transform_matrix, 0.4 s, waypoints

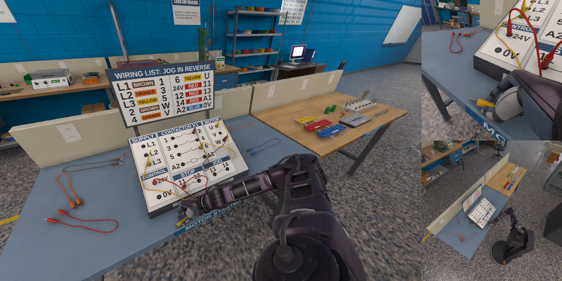R 421 -196 12, 0 55 -83, 100 0 0, 4, tips 13 26 104, 14 47 105, 6 37 56, -9 35 50, -18 34 45. Base. Head -43 35. Camera 114 -64 609, 60 -56 -58, -69 -73 0
matrix: -0.003 1.000 0.001 0.421 0.832 0.002 0.554 -0.196 0.554 0.002 -0.832 0.012; gripper: 0.004; thumb: 0.013 0.026 0.104; index: 0.014 0.047 0.105; middle: 0.006 0.037 0.056; ring: -0.009 0.035 0.050; little: -0.018 0.034 0.045
base: 0.000 0.000 0.000
head: -0.755 0.612

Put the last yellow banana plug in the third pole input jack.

matrix: -0.002 1.000 -0.001 0.421 0.723 0.002 0.691 -0.196 0.691 0.001 -0.723 0.011; gripper: 0.000; thumb: 0.013 0.031 0.103; index: 0.015 0.043 0.103; middle: 0.006 0.038 0.056; ring: -0.009 0.035 0.051
head: -0.752 0.613
